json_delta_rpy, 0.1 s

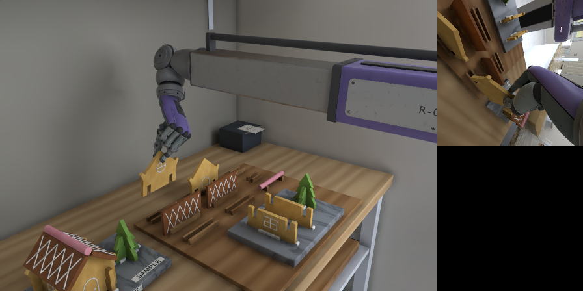R 790 80 175, 27 56 -78, -95 2 -31, 0, tips 15 40 122, 16 59 122, 7 32 70, -8 28 64, -17 31 56. Base. Camera 187 601 506, 59 -72 -37, -78 -63 -2

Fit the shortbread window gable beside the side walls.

{"arm": {"position": {"x": -0.1, "y": -0.2, "z": 2.9}}}
